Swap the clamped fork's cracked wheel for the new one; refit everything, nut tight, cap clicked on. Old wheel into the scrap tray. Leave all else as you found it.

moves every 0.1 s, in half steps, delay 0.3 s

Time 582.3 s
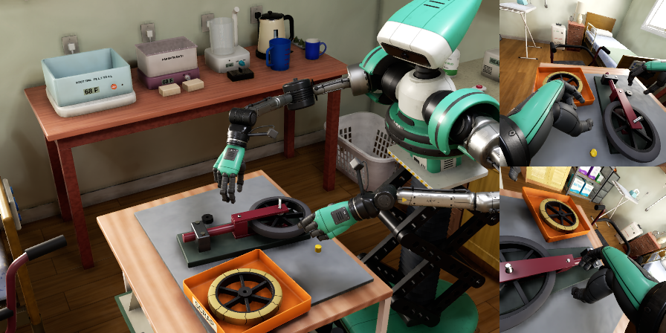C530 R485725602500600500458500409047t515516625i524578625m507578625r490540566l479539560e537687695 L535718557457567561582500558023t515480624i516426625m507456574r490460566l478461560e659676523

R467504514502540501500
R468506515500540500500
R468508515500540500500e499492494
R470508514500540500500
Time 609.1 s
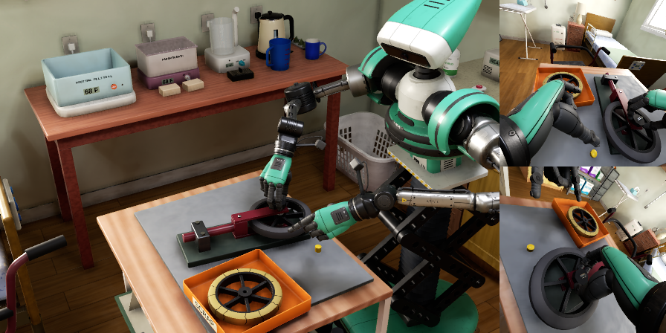C530 R519732599500600500456500410026t515526623i524567625m506567624r490540563l479540557e539695705 L535718557457567561582500558072t515513623i515395624m507456574r490460566l478461560e659676523

hold
Rr500501497l500501498
R502498501500508500500
R502498501500520500500
R502498501500530500500t505535486r500501499l500501499
R502498501500536500500
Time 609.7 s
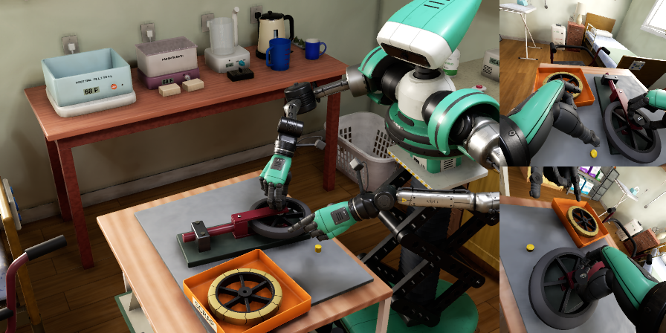C530 R519732599500600500456500410026t515526624i524567625m507567624r490540559l479540553e539695705 L535718557457567561582500558072t515513623i515395624m507456574r490460566l478461560e659676523

R499500502500536500500e497498486
R499500502502536501500t510535486m498480492r499501499l500501499
R498500503502538501500t513535486i497482494
R498500503500538500500
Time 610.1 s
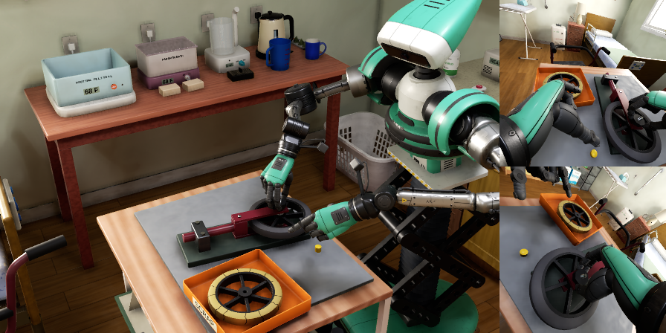C530 R519732599500600500440500420026t510526623i524565625m508568625r490541557l478541552e539696703 L535718556457567561582500558072t515513623i515395624m507456574r490460566l478461560e659676523

R497500505500534500500t518535486i496483494m497479491r500501499
R497500505503524499500t520536486
R497500505503518499500t523536485m497478490
R501500503500498500500
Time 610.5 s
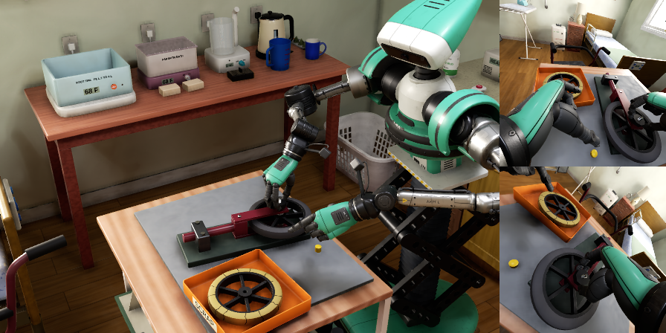C530 R519732598500600499422500437024t505527623i526563625m508568625r490542556l478542551e539696700 L535718556457567561582500558072t515513623i515395624m507456574r490460566l478461560e659676523

Rt525537484
hold
R498500503t524537483
hold
